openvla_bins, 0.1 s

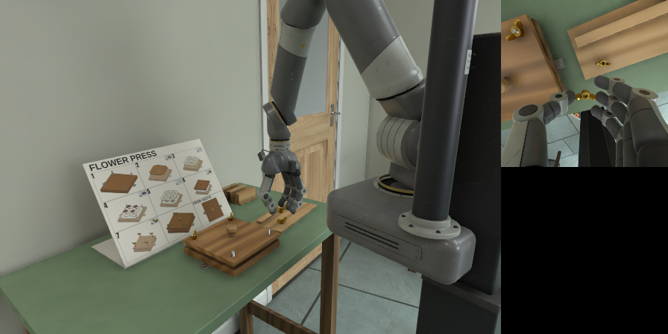R 91 116 991, 3 96 28, 85 -17 49, 34, tips 0 -28 175, 30 25 177, 0 30 178, -30 24 177. Base. Camera 1279, -3 -96 -27

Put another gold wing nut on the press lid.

120 131 115 128 124 127 32 128 128 128 128 128 128 128 128 128 128 128 128 128 128 128
